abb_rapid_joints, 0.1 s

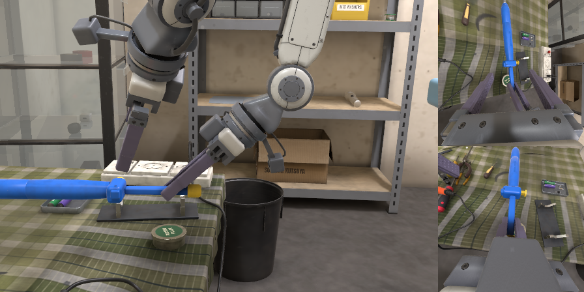R joints -17 51 117 17 -35 -5, 817 -60 525, 73 5 -68, 7 -100 0, 15. L joints -7 46 87 57 31 150, 863 4 623, 37 -49 -79, 6 -84 54, 80. Torso joints 387. Camera 696 609 780, 6 -96 -26, -100 -7 1
T_ROB_R: MoveAbsJ [-17.5,51.0,116.5,17.4,-35.4,-5.0], vmax, fine, tool0;
T_ROB_R: g_MoveTo 14.5;
T_ROB_L: MoveAbsJ [-7.2,46.1,87.3,57.4,31.4,150.4], vmax, fine, tool0;
T_ROB_L: g_MoveTo 79.8;
Set_torso [387.4];

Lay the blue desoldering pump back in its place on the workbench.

T_ROB_R: MoveAbsJ [-13.7,58.0,100.9,16.1,-27.3,-7.7], vmax, fine, tool0;
T_ROB_R: g_MoveTo 0.0;
T_ROB_L: MoveAbsJ [-7.0,43.9,89.7,57.3,31.6,150.2], vmax, fine, tool0;
